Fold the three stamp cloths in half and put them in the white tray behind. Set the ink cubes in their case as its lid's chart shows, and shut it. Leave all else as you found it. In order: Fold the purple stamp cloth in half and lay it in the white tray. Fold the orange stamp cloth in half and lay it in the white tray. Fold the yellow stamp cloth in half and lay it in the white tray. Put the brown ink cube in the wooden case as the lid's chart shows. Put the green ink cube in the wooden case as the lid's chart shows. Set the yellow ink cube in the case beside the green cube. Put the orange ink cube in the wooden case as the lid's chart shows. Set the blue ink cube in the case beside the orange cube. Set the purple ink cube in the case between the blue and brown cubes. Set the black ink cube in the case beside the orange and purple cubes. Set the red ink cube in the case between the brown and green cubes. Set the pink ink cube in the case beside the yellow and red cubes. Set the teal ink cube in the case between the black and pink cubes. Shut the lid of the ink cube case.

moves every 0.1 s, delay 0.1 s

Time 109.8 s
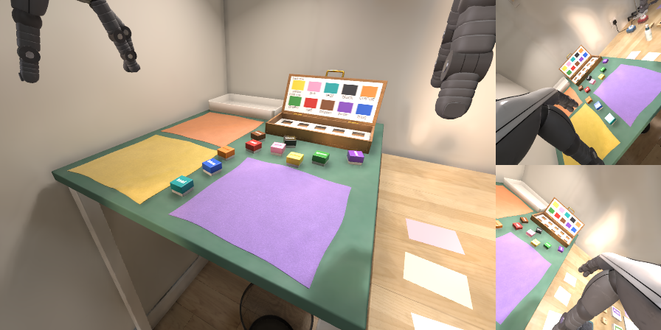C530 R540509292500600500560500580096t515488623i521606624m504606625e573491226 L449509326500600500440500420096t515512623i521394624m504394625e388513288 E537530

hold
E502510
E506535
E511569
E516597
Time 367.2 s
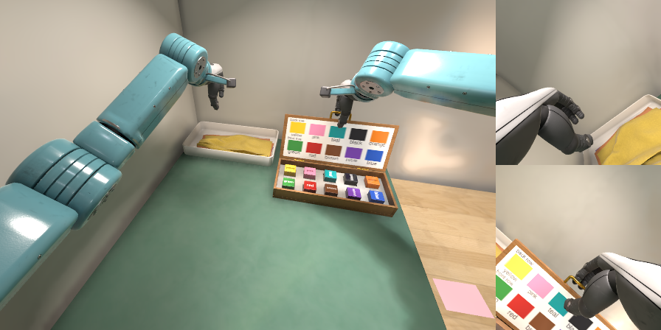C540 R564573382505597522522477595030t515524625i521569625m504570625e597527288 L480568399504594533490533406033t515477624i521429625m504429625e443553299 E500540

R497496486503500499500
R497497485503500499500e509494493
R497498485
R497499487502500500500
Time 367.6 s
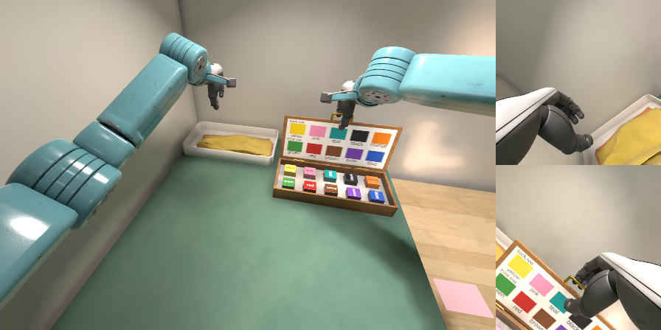C540 R562571376506596527522473594030t515524625i521569625m504570625e602525285 L480568399504594533490533406033t515477624i521429625m504429625e443553299 E500540

R498498491
R499499495
hold
hold
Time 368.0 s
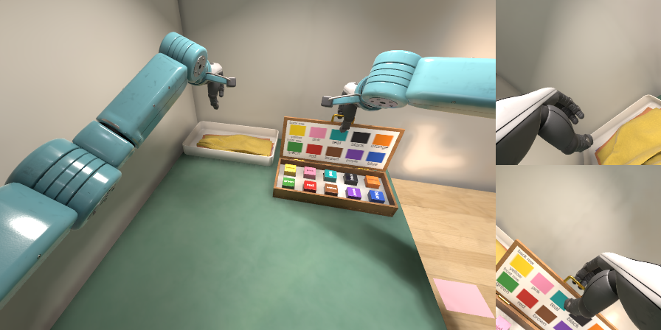C540 R562571373506596528522471593030t515524625i521569625m504570625e604524284 L480567399504594533490533406033t515477624i521429625m504429625e443553299 E500540

hold
R499500495501500499500
R497500489503500499500
R497500485503500499500
R497501484503500499500
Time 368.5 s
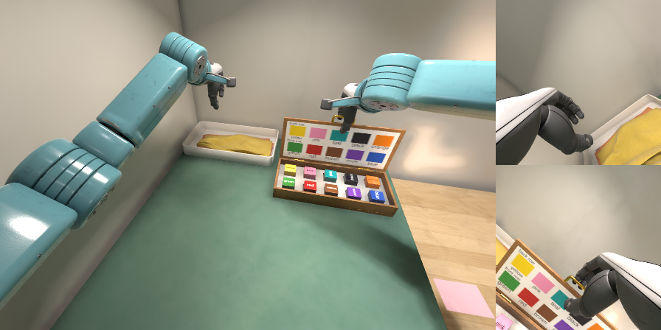C540 R561571371507595530522469593030t515524625i521569625m504570625e605524283 L480567399504594533490533406033t515477624i521429625m504429625e443553299 E500540

R496501485504500499500
R497502486504500499500
R497503486504500499500
R497503486505500499500e505501496
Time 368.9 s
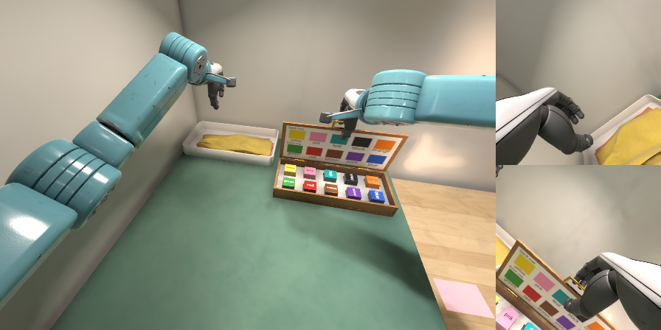C540 R560571365509593535521464591030t515524625i521569625m504570625e608525280 L480567399504594533490533406033t515477624i521429625m504429625e443553299 E500540

R497504486506500499500e505501496
R497505486506500499500e504502497
R496508485506500498500
R496509485506500498500
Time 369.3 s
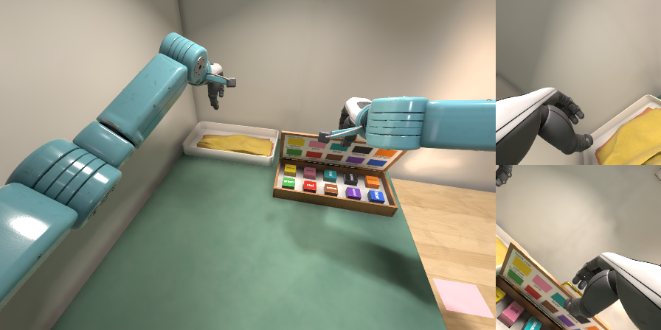C540 R558573359510590543520456587030t515524625i521569625m504570625e610526279 L480568399504594533490533406033t515477624i521429625m504429625e443553299 E500540

R496512483506500499500
R496515482506500499500
R496517482506500498500
R496517483505500498500
